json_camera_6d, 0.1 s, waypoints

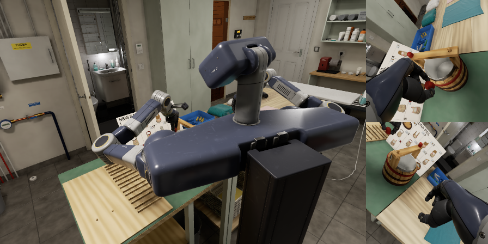R 308 -57 1100, 4 89 45, -80 -24 55, 19, tips 15 23 125, 15 71 126, 7 43 75, -10 40 66, -21 39 60. L -44 35 1071, 4 89 45, -26 44 -86, 9, tips 16 -29 125, 15 -61 126, 6 -44 69, -10 -41 61, -21 -40 56. Base. Camera 1645, -4 -89 -45
{"right": {"position": [0.308, -0.057, 1.100], "rotation": [-0.598, 0.381, -0.705, -0.801, -0.241, 0.549], "gripper": 0.019, "thumb": [0.015, 0.023, 0.125], "index": [0.015, 0.071, 0.126], "middle": [0.007, 0.043, 0.075], "ring": [-0.010, 0.040, 0.066], "little": [-0.021, 0.039, 0.060]}, "left": {"position": [-0.044, 0.035, 1.071], "rotation": [0.964, 0.085, -0.251, -0.262, 0.441, -0.858], "gripper": 0.009, "thumb": [0.016, -0.029, 0.125], "index": [0.015, -0.061, 0.126], "middle": [0.006, -0.044, 0.069], "ring": [-0.010, -0.041, 0.061], "little": [-0.021, -0.040, 0.056]}, "base": [0.000, 0.000, 0.000]}

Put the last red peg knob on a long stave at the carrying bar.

{"right": {"position": [0.308, -0.057, 1.100], "rotation": [-0.594, 0.386, -0.705, -0.803, -0.237, 0.547], "gripper": 0.019, "thumb": [0.015, 0.023, 0.125], "index": [0.015, 0.071, 0.126], "middle": [0.006, 0.043, 0.074], "ring": [-0.010, 0.041, 0.065], "little": [-0.022, 0.039, 0.059]}, "left": {"position": [0.017, -0.007, 1.073], "rotation": [0.950, 0.108, -0.294, -0.311, 0.437, -0.844], "gripper": 0.000, "thumb": [0.015, -0.034, 0.124], "index": [0.016, -0.057, 0.125], "middle": [0.006, -0.044, 0.070], "ring": [-0.010, -0.040, 0.062], "little": [-0.021, -0.039, 0.056]}, "base": [0.000, 0.000, 0.000]}
